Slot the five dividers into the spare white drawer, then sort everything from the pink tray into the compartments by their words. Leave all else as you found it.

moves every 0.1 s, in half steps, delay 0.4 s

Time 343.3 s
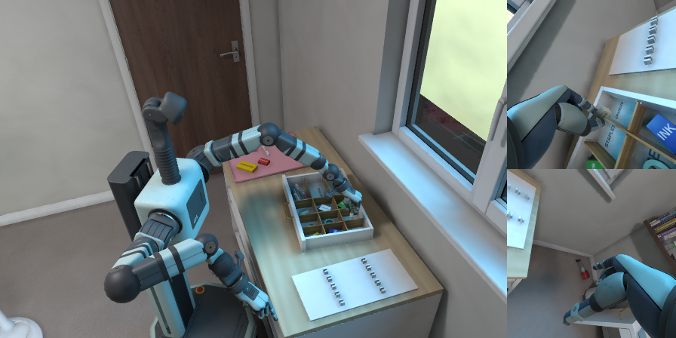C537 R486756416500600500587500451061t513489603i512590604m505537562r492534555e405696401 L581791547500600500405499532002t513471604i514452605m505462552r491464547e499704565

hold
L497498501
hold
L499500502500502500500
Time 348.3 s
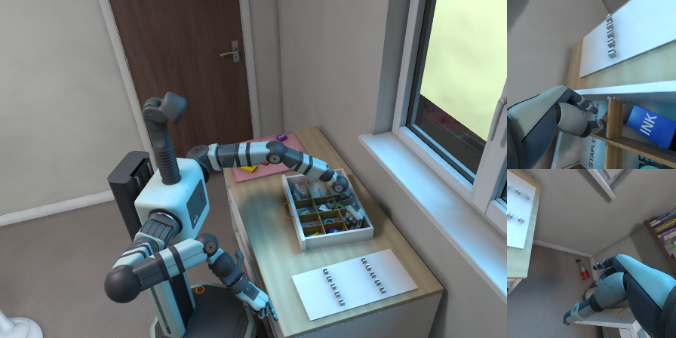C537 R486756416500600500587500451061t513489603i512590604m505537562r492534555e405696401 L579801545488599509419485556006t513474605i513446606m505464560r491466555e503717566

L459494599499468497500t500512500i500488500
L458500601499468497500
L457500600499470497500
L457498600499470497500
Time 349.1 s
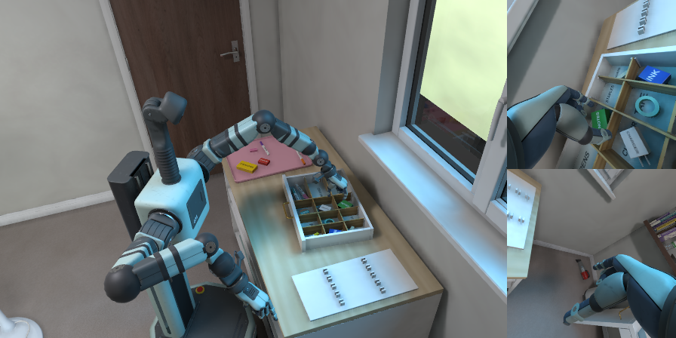C537 R486756416500600500587500451061t513489603i512590604m505537562r492534555e405696401 L564789579490599504403489522034t513493605i513429606m505463562r492466555e493691580

L448498595499468497500
L445498593499468497500
L443498592501470498500
L441498588501470498500
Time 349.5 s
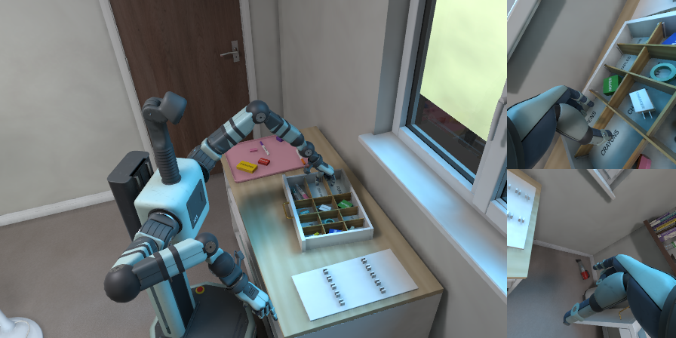C537 R486756416500600500587500451061t513489603i512590604m505537562r492534555e405696401 L554788600491600502400491499034t513493605i513429606m505463562r492466555e488686589

L437498586501470498500
L435498585502470497500
L434498584502470497500
L430498582501470498500
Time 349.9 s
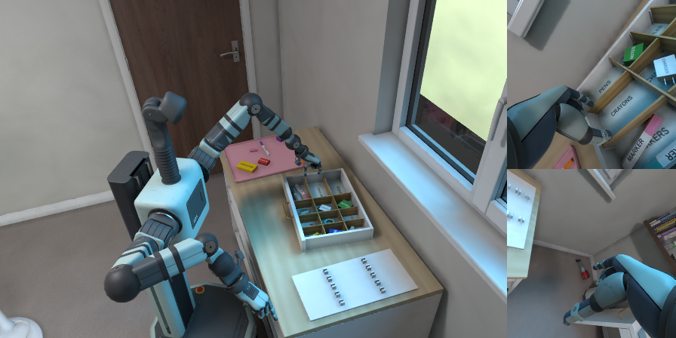C537 R486756416500600500587500451061t513489603i512590604m505537562r492534555e405696401 L542788620493600499403493475034t513493605i513429606m505463562r492466555e482683598

L427500580501470498500
L426500577502470497500
L425498574502470497500
L425498574501472498500e490502513
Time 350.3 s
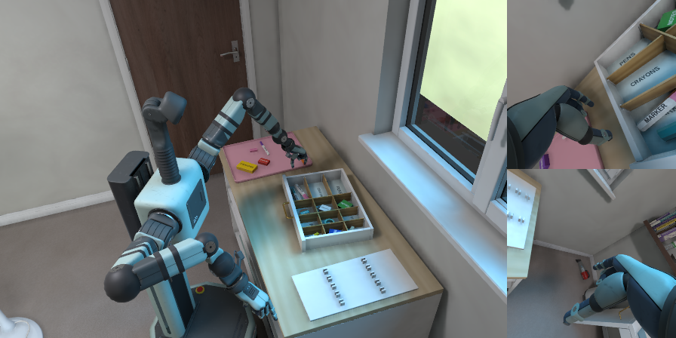C537 R486756416500600500587500451061t513489603i512590604m505537562r492534555e405696401 L527788639495600498412495453034t513493605i513429606m505463562r492466555e475681606

L424498576501472498500e500506507
L424498576503470499500e505510508
L424498573504470498500e498512515
L426500573502472497500
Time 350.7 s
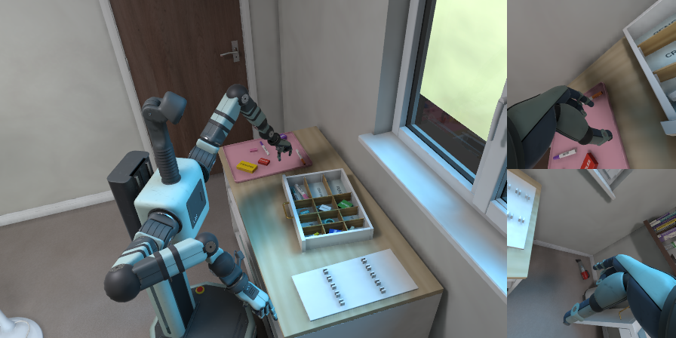C537 R485756416500600500587500451061t513489603i512590604m505537562r492534555e405696401 L511789656497600498425497434034t513493605i513429606m505463562r492466555e470681612

L432514567501474498500
L444530555501478498500
L467534532501488498500
L487532511
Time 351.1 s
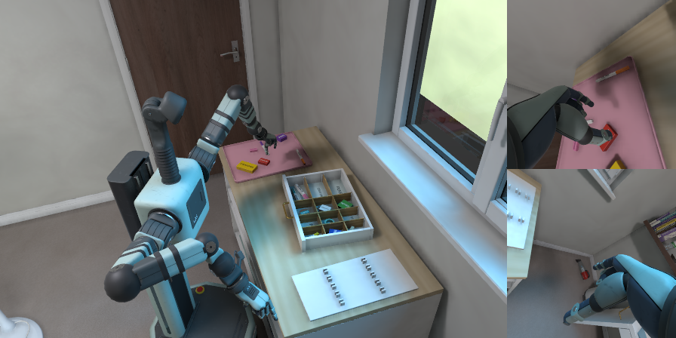C537 R486756416500600500587500451061t513489603i512590604m505537562r492534555e405696401 L495788672499600500441499419034t513493605i513429606m505463562r492466555e468683615

L496520502502500501500
hold
hold
hold
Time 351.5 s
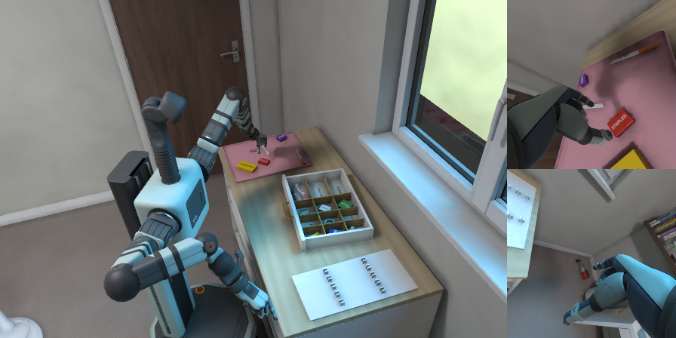C537 R486756416500600500587500451061t513489603i512590604m505537562r492534555e405696401 L487796680500600500450500414034t513493605i513429606m505463562r492466555e467689622

hold
hold
hold
L499498497
hold
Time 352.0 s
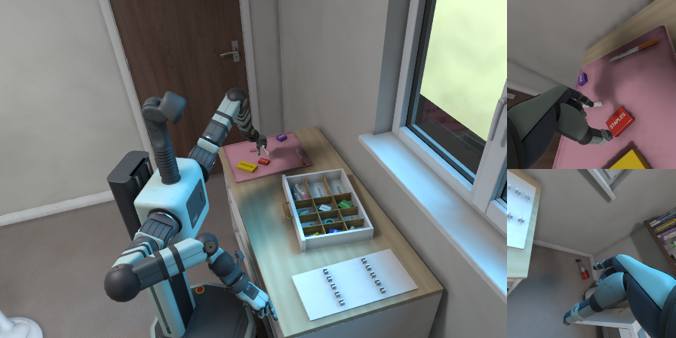C537 R486756416500600500587500451061t513489603i512590604m505537562r492534555e405696401 L487797680500600500450500414034t513493605i513429606m505463562r492466555e467690623

hold
L498498499
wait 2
L498512499500498500500
L500528500
L502542501
L502550501499500502500t500499500
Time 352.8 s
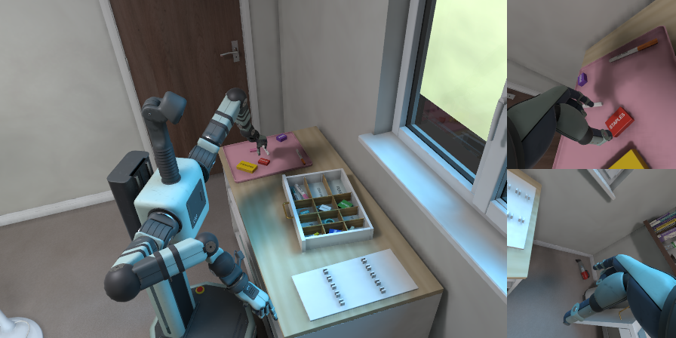C537 R486756416500600500587500451061t513489603i512590604m505537562r492534555e405696401 L487797680500600500449500414034t513493605i513429606m505463562r492466555e467690622

L500550500t500496500i500504500
L498544499
L498532499
L497522501t500497500i500503500
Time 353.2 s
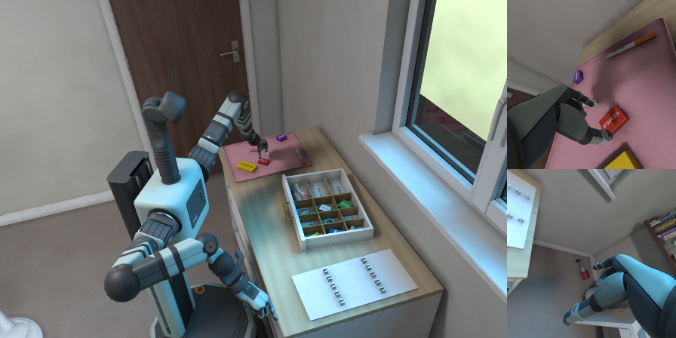C537 R486756416500600500587500451061t513489603i512590604m505537562r492534555e405696401 L488805680499600500450499413034t513493605i513429606m505463562r492466555e468696626

L498514499t500493499i500507499m500500498r500500498
Lt500499500i500502500m499500500r500499500
L498500499t500497500i500504500r500500501
Lt500496500i500505500m500500501r500500501
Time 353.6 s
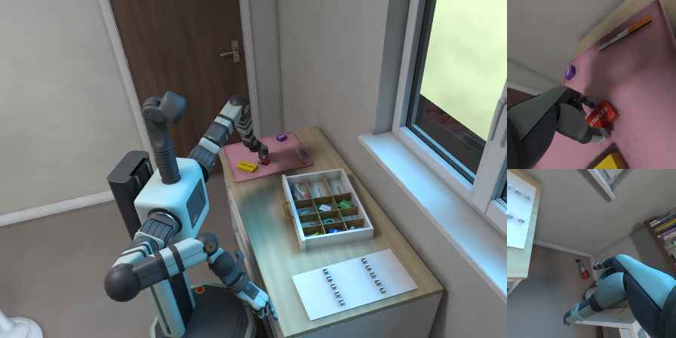C537 R486756416500600500587500451061t513489603i512590604m505537562r492534555e405696401 L488813680499600500450499413029t513489605i513433606m505463562r492466555e467702630

hold
Lt500495500i500506500
Lt500497499i500504499
Lt500492498i501508498m500500498r500500498
L498496499t500488497i501511497m500500497
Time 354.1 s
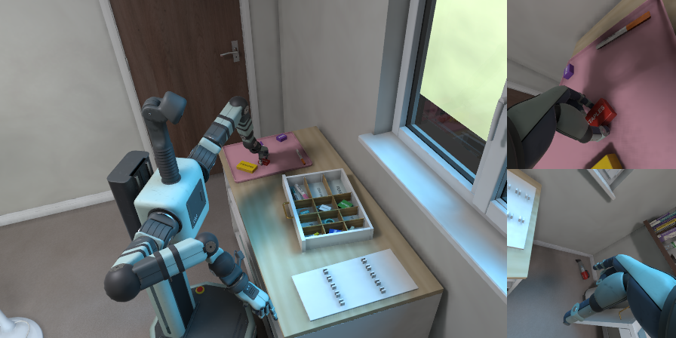C537 R486756416500600500587500451061t513489603i512590604m505537562r492534555e405696401 L488814680499600500450499413021t513485605i513438606m505463562r492466556e467703630

L498484499t501488498r500500497
L498468499t501488498i501511498m500500497
L499442497m500500497r500500498
L499420497r500500498
L509408489500502500500e498432457
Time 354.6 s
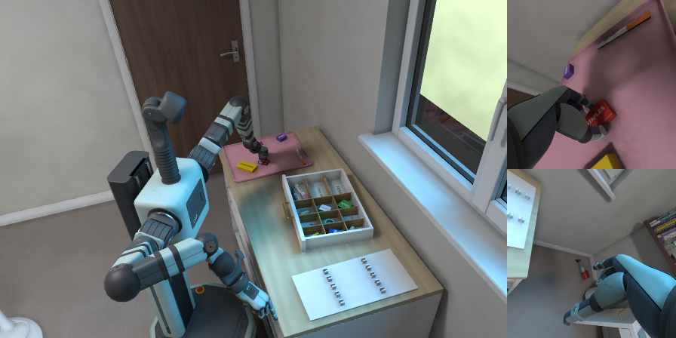C537 R486756416500600500587500451061t513489603i512590604m505537562r492534555e405696401 L488814680499600500450499413019t512484604i513440605m505463560r492466554e467702629

L523410477500506500500m500500497r500500498
L546436458500512500500
L566466439500518500500r500500498
L576488431500520500500
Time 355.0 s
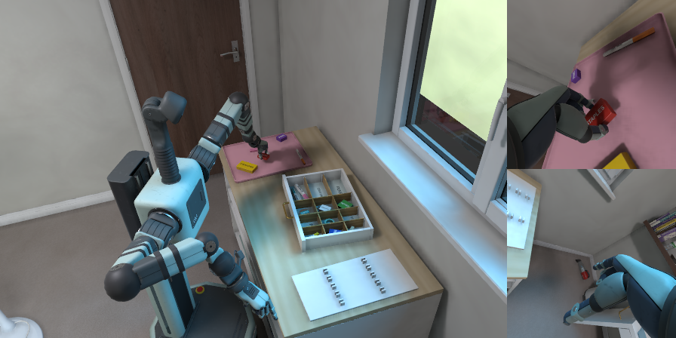C537 R486756416500600500587500451061t513489603i512590604m505537562r492534555e405696401 L488800680499600500450499413019t513483604i512440605m505463557r492466551e468690622

L578498432500520500500m500499498r500499498
L578500432498520499500
L577498430498522499500
L577498430500522500500
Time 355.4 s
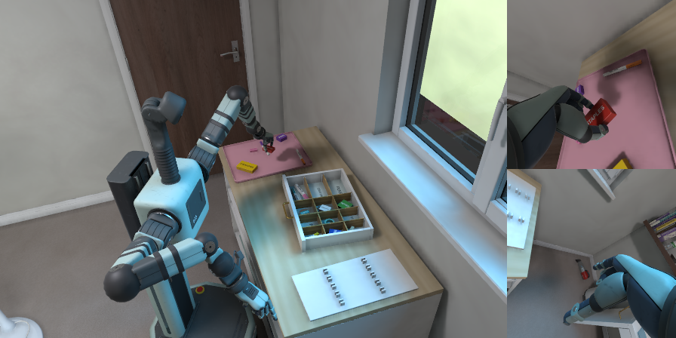C537 R486756416500600500587500451061t513489603i512590604m505537562r492534555e405696401 L500788669499600500441499419019t513483604i512440605m505463554r492466549e471683612

L575500428500520500500r500499499
L575500426498520499500
L573498425499522497500
L571498424501522498500
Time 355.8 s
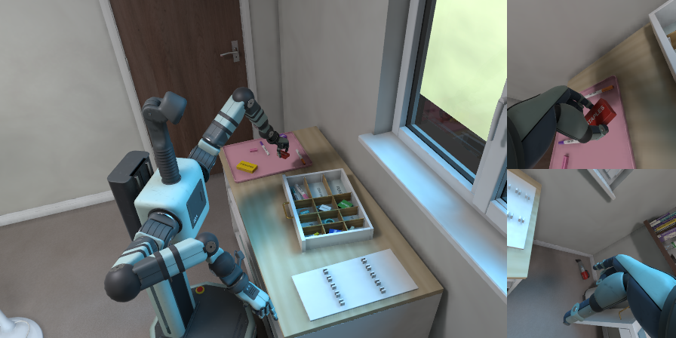C537 R486756416500600500587500451061t513489603i512590604m505537562r492534555e405696401 L518788654499600500429499430020t513483604i512440605m505462552r492465548e478683604

L568498422500522500500
L564498420500522500500
L561498418500522500500
L560498415498522499500
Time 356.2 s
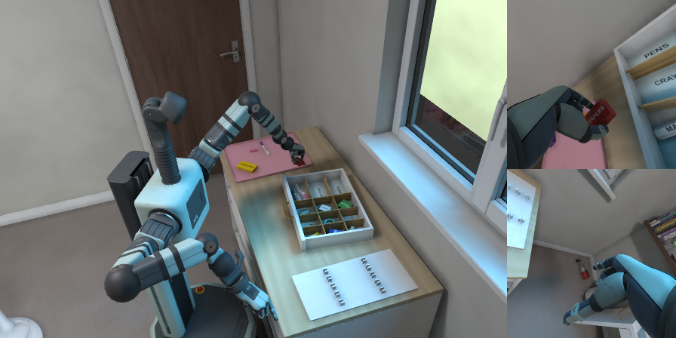C537 R486756416500600500587500451061t513489603i512590604m505537562r492534555e405696401 L535789638500600500419500442020t513483604i512440605m505462552r492464547e484684596

L557500413498522499500
L553498411501522498500
L550498409500522500500
L548498408498522499500
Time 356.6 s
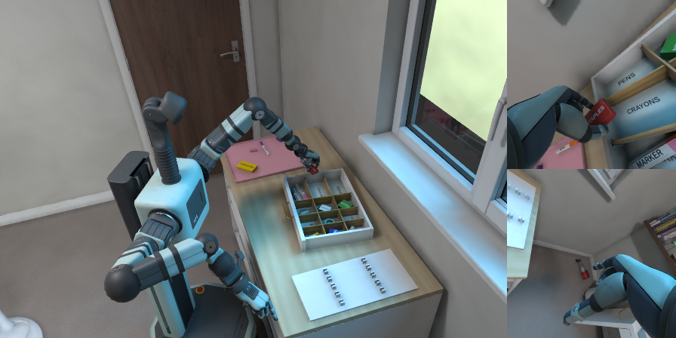C537 R486756416500600500587500451061t513489603i512590604m505537562r492534555e405696401 L550789619499600500410499457020t513483604i512440605m505462552r492464547e489686587

L545500408498522499500
L545498406500522500500
L545498406500522500500
L544498407499524497500
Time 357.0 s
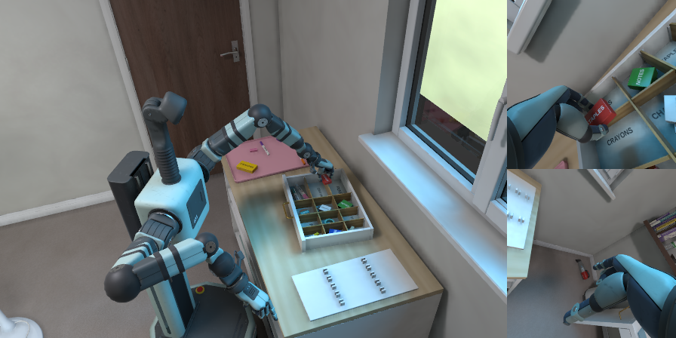C537 R486756416500600500587500451061t513489603i512590604m505537562r492534555e405696401 L562789599499600500404499472020t513483604i512440605m505462552r492464547e492689578

L543502409499522497500
L537514422500518500500
L530528439500516500500
L516534465
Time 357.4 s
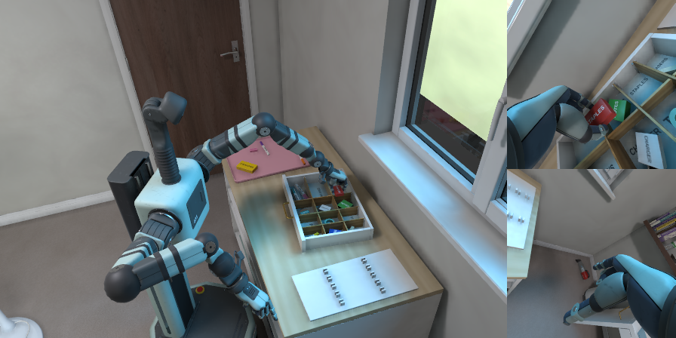C537 R486756416500600500587500451061t513489603i512590604m505537562r492534555e405696401 L573789578500600500401500489020t513483604i512440605m505462552r492464547e495694569

L504532489498502499500
L498518499
hold
hold
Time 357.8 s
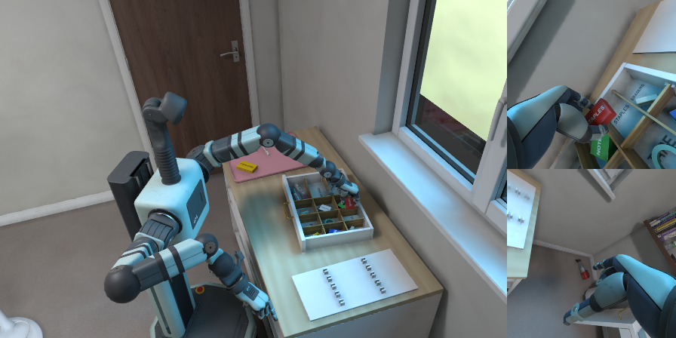C537 R486756416500600500587500451061t513489603i512590604m505537562r492534555e405696401 L581793562500600501400500503020t513483604i512440605m505462552r492464547e499703564

hold
L499500502
hold
hold
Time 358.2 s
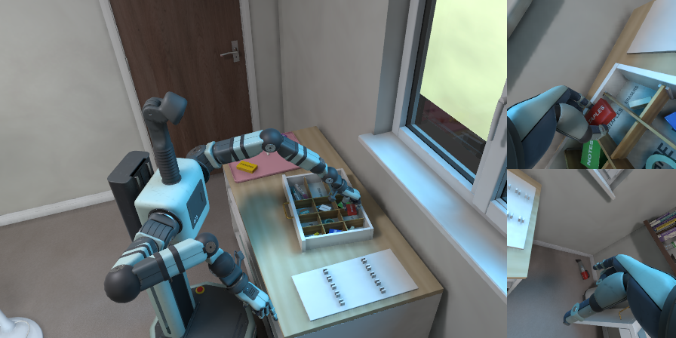C537 R485756416500600500587500451061t513489603i512590604m505537562r492534555e405696401 L581797561500600500400500503020t513483604i512440605m505462552r492464547e500705564

hold
hold
hold
L498498503
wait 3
L498512499502502501500
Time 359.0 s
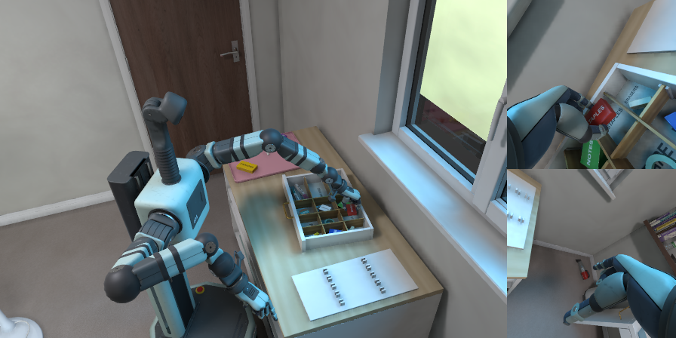C537 R486756416500600500587500451061t513489603i512590604m505537562r492534555e405696401 L581797562500600500400500503020t513483604i512440605m505462552r492464547e500705564

L500526500
L500538500502502501500
L499542502
L497542501
L497536501
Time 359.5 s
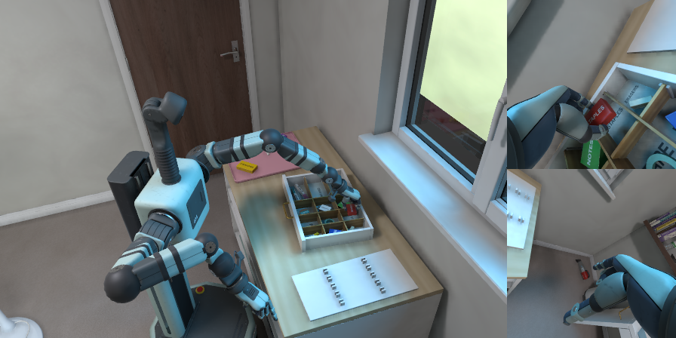C537 R485756416500600500587500451061t513489603i512590604m505537562r492534555e405696401 L581799562499600501400499504020t513483604i512440605m505462552r492464547e500708564

L497528501
L499522502t500492499i501509498
L499512502t500497500i500503500
L499504502t500501500i500499500
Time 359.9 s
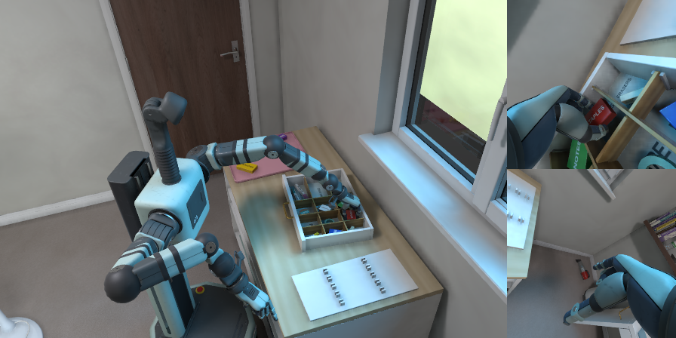C537 R486756416500600500587500451061t513489603i512590604m505537562r492534555e405696401 L581808561499600501400499504020t513483604i512440605m505462552r492464547e502715563

hold
Lt500501500i500499500
Li500499500
Lt500503500i500497500
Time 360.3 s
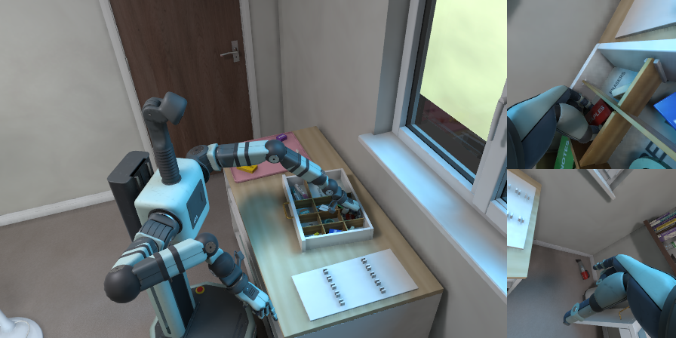C537 R486756416500600500587500451061t513489603i512590604m505537562r492534555e405696401 L581812561499600501400499504021t512484604i512439605m505462552r492464547e503718564

Lt500502500
Lm500500501r500500501
Lm500501505r500501504
hold
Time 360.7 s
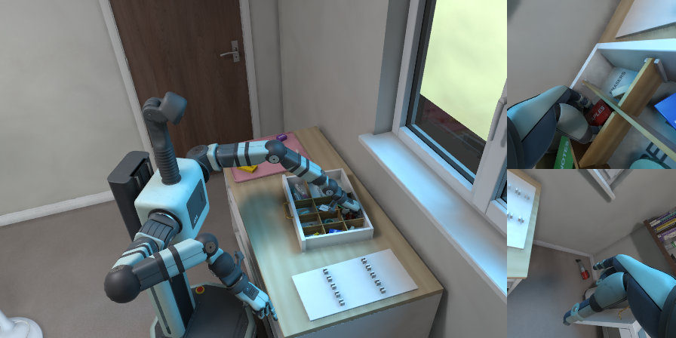C537 R486756416500600500587500451061t513489603i512590604m505537562r492534555e405696401 L581812561499600501400499504023t512486604i512437606m505462552r492464547e503718564

Lm500500505r500501505
Lm500500505r500501505
Lm500500505
hold
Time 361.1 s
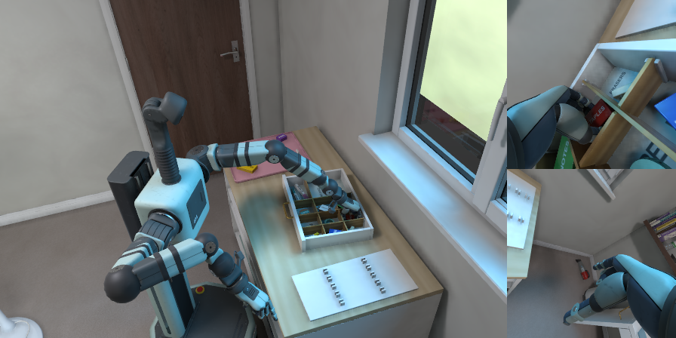C537 R486756416500600500587500451061t513489603i512590604m505537562r492534555e405696401 L581812561499600501400499504026t512487604i512435605m505463556r492465550e503718564

L496496502r500500501
L496486502r500500501
L499470502t500499500
L498448499
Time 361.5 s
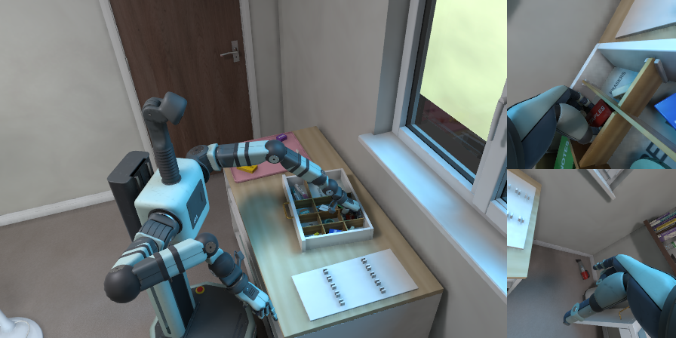C537 R486756416500600500587500451061t513489603i512590604m505537562r492534555e405696401 L581812561499600501400499504026t512487604i512435605m505463562r492466555e503718564

L496428502t500498500i500502500
L494414510500496500500t501497500i501504500
L486412524500492500500t501492499i501508499m500500498r500500498
L471440553500484500500t500499500i500502500m500500501r500501500
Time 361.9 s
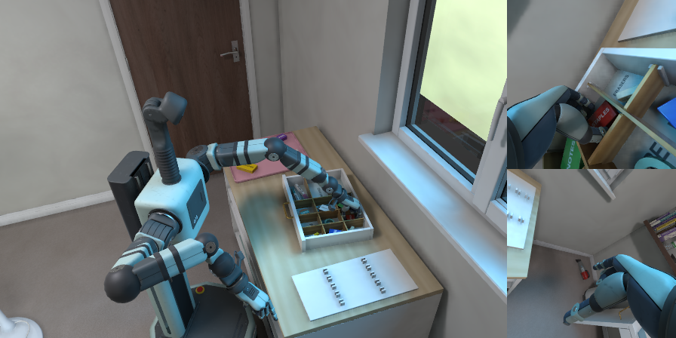C537 R486756416500600500587500451061t513489603i512590604m505537562r492534555e405696401 L581806561499600501400499504025t512487604i512435605m505463562r492466555e502713564

L458472582500476500500i500498500m500500501r500500501
L453492595499472502500m500500501r500500501
L453498595500470500500i500498500
L451500594500470500500
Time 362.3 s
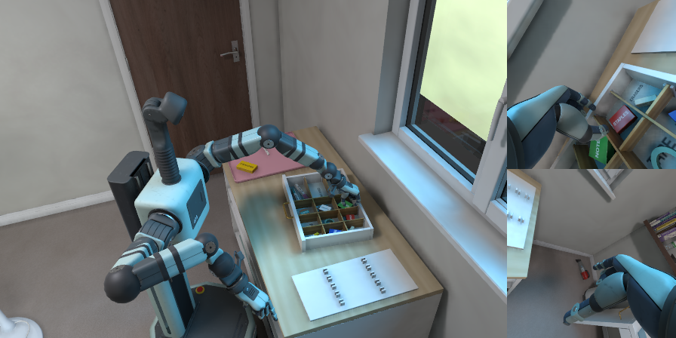C537 R485756416500600500587500451061t513489603i512590604m505537562r492534555e405696401 L578789567500600501400500497017t513482604i513441605m505463561r492466555e497698565

L450498596500472500500
L451498594500472500500
L451498594500470500500
L449500593500470500500
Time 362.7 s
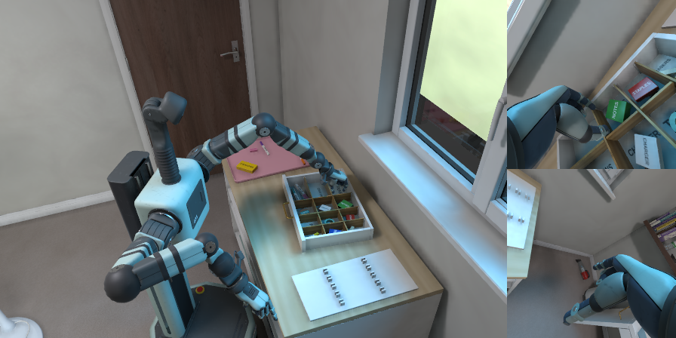C537 R486756416500600500587500451061t513489603i512590604m505537562r492534555e405696401 L567789588499600501403499475022t513485604i513437605m505463562r492466556e494691573

L447500592500472500500e491494530
L447498592500472500500e491494530
L446498591500472500500e488494535
L444498590500470500500e486496538
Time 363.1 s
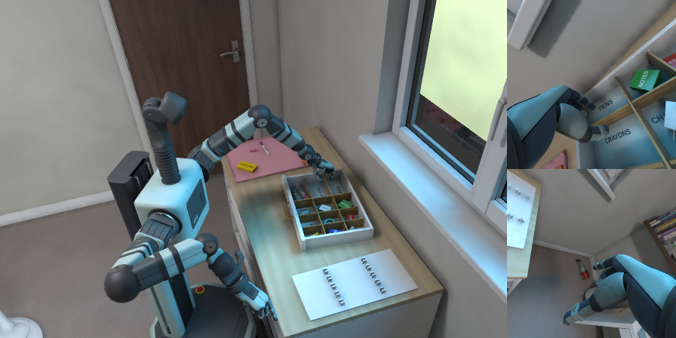C537 R486756416500600500587500451061t513489603i512590604m505537562r492534555e405696401 L556789609499600500411499454022t513485604i513437605m505463562r492466556e490687582

L441498588502470501500
L442498586500472500500
L440498585500472500500
L437498586500470500500
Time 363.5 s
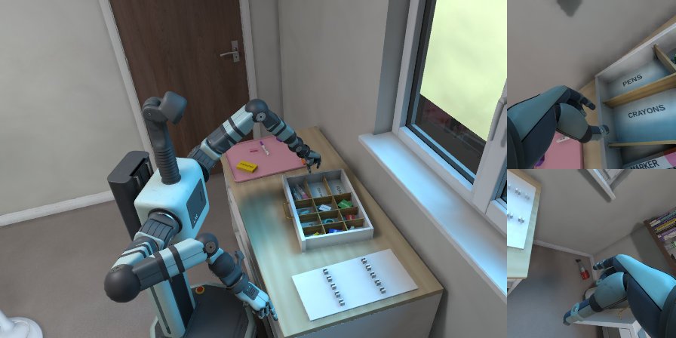C537 R486756416500600500587500451061t513489603i512590604m505537562r492534555e405696401 L545789629499600500423499436022t513485604i513437605m505463562r492466556e488686590

L436498583502472501500
L435498582503472499500
L433498581501472498500
L431498580500472500500
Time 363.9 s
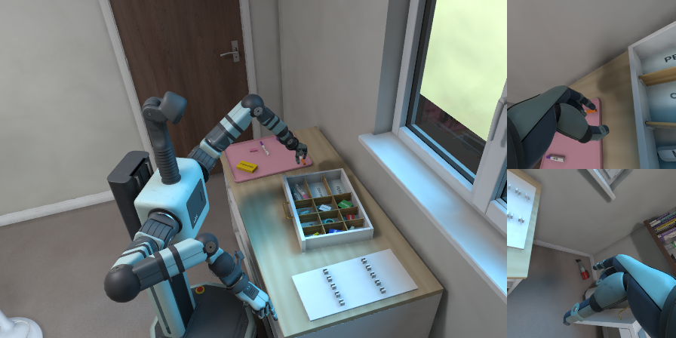C537 R486756416500600500587500451061t513489603i512590604m505537562r492534555e405696401 L531788648499600500439499420022t513485604i513437605m505463562r492466556e484685598

L430498579500470500500
L428498578501472498500
L427498575500472500500
L427498575500472500500
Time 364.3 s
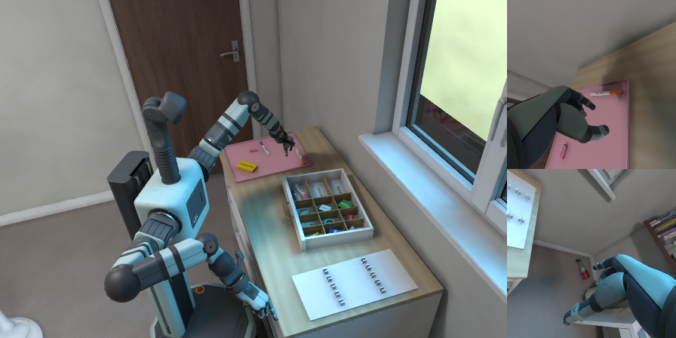C537 R486756416500600500587500451061t513489603i512590604m505537562r492534555e405696401 L517788666499600500458500409022t513485604i513437605m505463562r492466556e479686607

L427498575502472501500
L426498577503472499500
L427498575501472498500
L427498575500472500500
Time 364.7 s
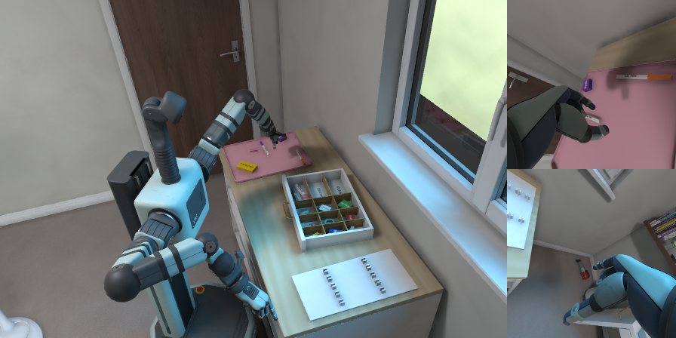C537 R486756416500600500587500451061t513489603i512590604m505537562r492534555e405696401 L501788683500600499479499402022t513485604i513437605m505463562r492466556e474688615

L428500574500472500500
L437516563500476500500
L450532549502482501500
L471536529502488501500
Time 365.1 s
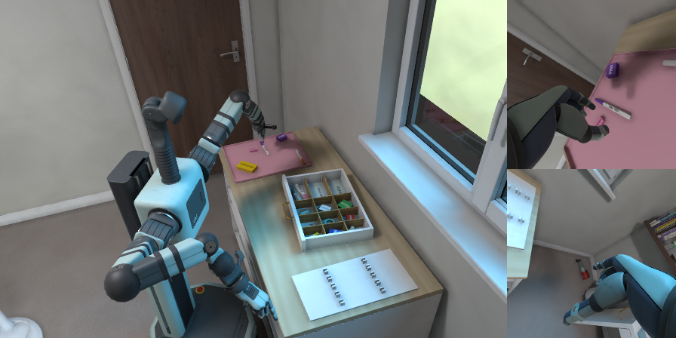C537 R486756416500600500587500451061t513489603i512590604m505537562r492534555e405696401 L485788700500600500500500400022t513485604i513437605m505463562r492466556e469693624

L489532510
L498518499
hold
hold
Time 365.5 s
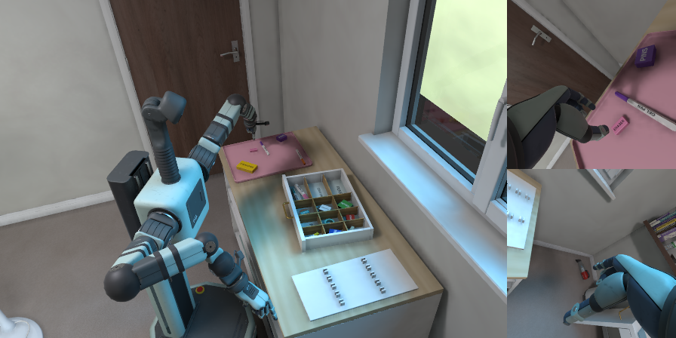C537 R486756416500600500587500451061t513489603i512590604m505537562r492534555e405696401 L474795711499600500515500401022t513485604i513437605m505463562r492466556e465702631

hold
hold
hold
hold
